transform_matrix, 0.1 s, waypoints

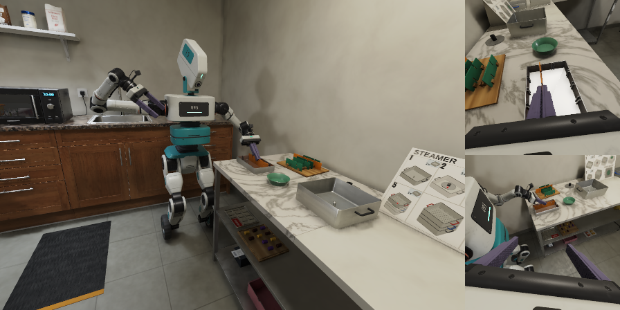R 314 -248 320, 19 73 -66, 89 -41 -20, 128. L 500 303 49, 76 -1 -64, -1 -100 0, 2. Base. Camera 1523 -412 466, -84 44 -31, 45 89 5
right matrix: 0.418 0.889 0.186 0.314 0.551 -0.411 0.726 -0.248 0.722 -0.201 -0.662 0.320; gripper: 0.128
left matrix: 0.644 -0.010 0.765 0.500 -0.009 -1.000 -0.005 0.303 0.765 -0.004 -0.644 0.049; gripper: 0.002
base: 0.000 0.000 0.000

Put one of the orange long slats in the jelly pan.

right matrix: 0.418 0.889 0.186 0.315 0.551 -0.411 0.726 -0.248 0.722 -0.201 -0.662 0.320
left matrix: 0.644 -0.003 0.765 0.500 -0.006 -1.000 0.000 0.303 0.765 -0.005 -0.644 0.047; gripper: 0.016
